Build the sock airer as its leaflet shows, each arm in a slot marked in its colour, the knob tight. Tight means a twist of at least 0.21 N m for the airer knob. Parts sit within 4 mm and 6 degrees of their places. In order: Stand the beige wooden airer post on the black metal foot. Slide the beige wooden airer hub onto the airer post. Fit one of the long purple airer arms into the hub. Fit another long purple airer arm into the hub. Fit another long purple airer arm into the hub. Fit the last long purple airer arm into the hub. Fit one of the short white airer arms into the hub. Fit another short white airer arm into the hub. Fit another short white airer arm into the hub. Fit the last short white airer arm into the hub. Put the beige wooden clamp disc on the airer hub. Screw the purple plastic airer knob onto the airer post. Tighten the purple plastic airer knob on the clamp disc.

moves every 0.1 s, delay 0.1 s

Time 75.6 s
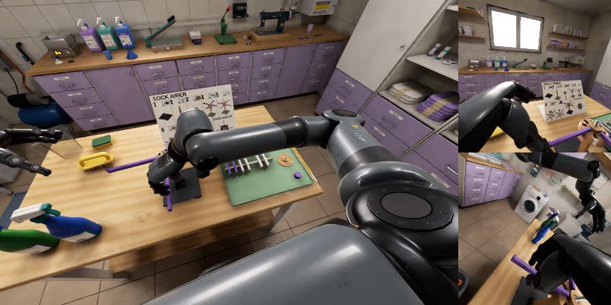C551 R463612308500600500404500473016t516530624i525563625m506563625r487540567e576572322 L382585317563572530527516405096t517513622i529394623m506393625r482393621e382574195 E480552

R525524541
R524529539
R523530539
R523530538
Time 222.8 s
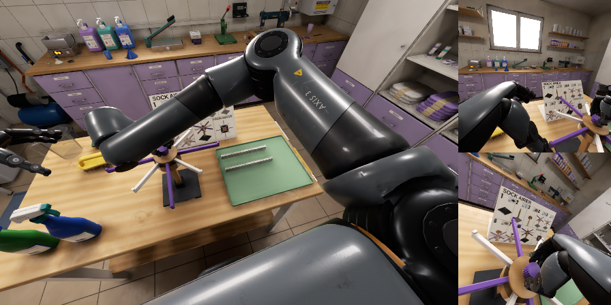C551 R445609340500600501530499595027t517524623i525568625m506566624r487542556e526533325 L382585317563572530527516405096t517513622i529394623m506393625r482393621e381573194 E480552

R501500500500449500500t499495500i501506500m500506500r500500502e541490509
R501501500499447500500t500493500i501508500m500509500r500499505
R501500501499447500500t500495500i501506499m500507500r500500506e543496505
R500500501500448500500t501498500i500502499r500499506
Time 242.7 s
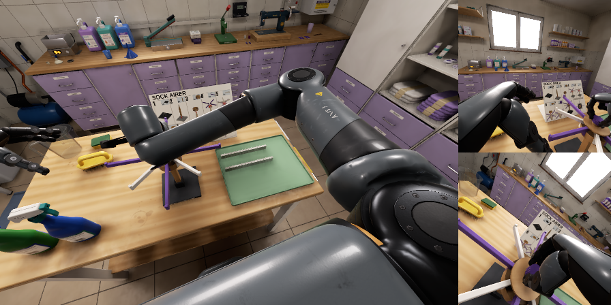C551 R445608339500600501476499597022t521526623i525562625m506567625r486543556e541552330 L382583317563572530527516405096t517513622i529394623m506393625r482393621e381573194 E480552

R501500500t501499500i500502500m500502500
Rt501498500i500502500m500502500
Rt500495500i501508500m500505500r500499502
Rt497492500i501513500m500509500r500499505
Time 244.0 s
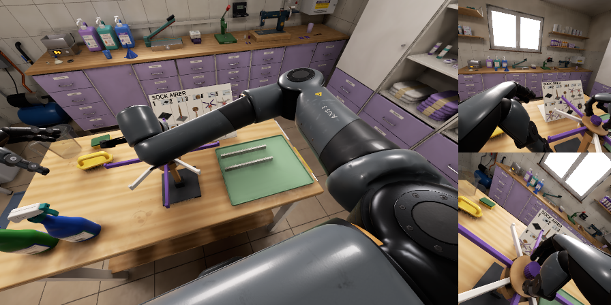C551 R445608339500600501477499597041t517518623i526576625m506576625r487541566e541551330 L382583317563572530527516405096t517513622i529394623m506393625r482393621e381573194 E480552

R502475502t500486500i501514500m500514500
R504473505502500502500e509486502
R509476514505500506500
R514481522507500510500
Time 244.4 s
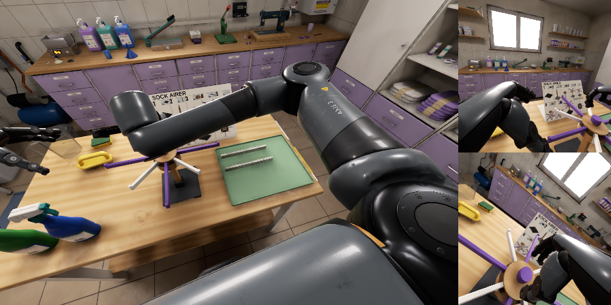C551 R446597342496600504477495597069t517504623i527590625m506590625r487541566e545547331 L382584317563572530527516405096t517513622i529394623m506393625r482393621e381573195 E480552

R519487527509500512500
R521490530510500513500
R521492531510500514500
R519493531510500514500e537506495
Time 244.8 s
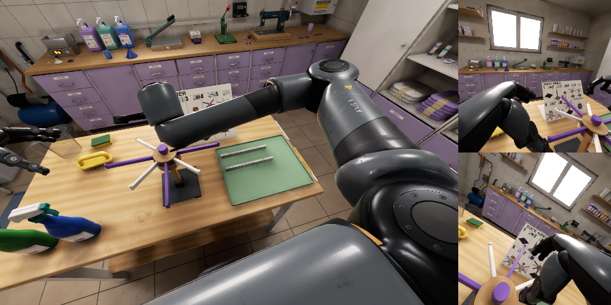C551 R453592353480597516479479595070t517504623i528590625m506590625r487541566e561549330 L382583317563572530527516405096t517513622i529394623m506393625r482393621e381573194 E480552

R517494527510500512500e532505493 Le500500499
R515494524508500510500e526506493
R512496518506500508500e521506493
R508497513504500506500e513503496
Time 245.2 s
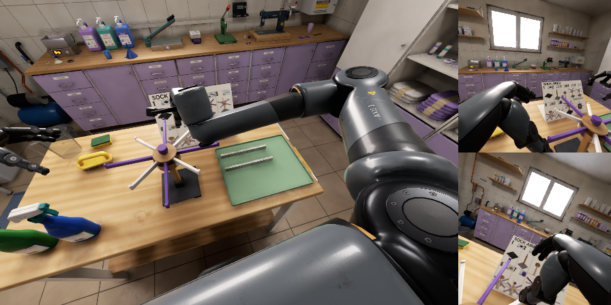C551 R459589365464589528483464592070t517504623i528590625m506590625r487541566e573551327 L382583317563572530527516405096t517513622i529394623m506393625r482393621e381573194 E480552

R504499507502500503500
R501500502501500501500
R500499500
hold
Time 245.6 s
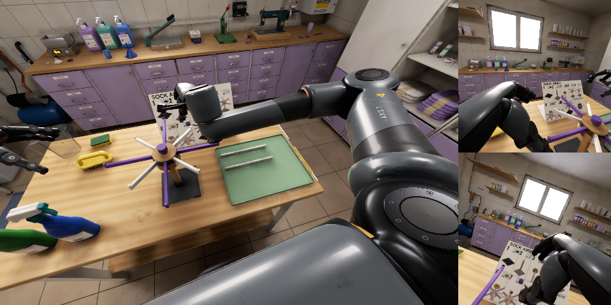C551 R461588367461587531484461591070t517504623i528590625m506590625r487541566e574551326 L382582317563572530527516405096t517513622i529394623m506393625r482393621e381573194 E480552

hold
hold
hold
hold
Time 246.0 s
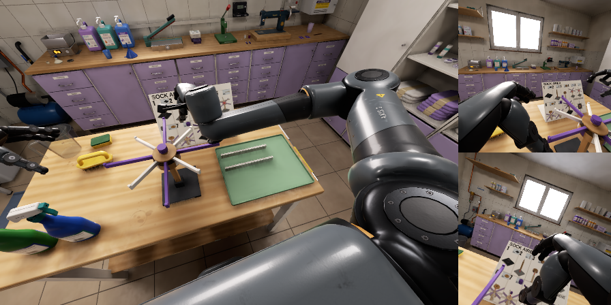C551 R461587367461587531484461591070t517504623i528590625m506590625r487541566e574551326 L382583317563572530527516405096t517513622i529394623m506393625r482393621e381573194 E480552

hold
hold
hold
R500500500
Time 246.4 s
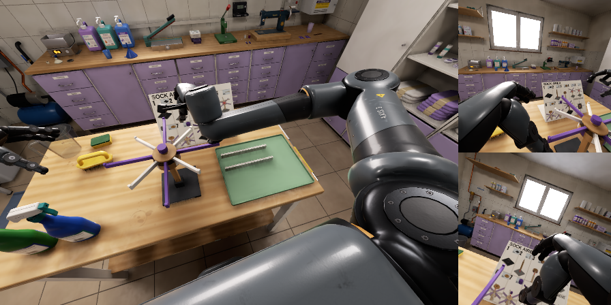C551 R461588367461587531484461591070t517504623i528590625m506590625r487541566e574551326 L382583317563572530527516405096t517513622i529394623m506393625r482393621e381573195 E480552

done
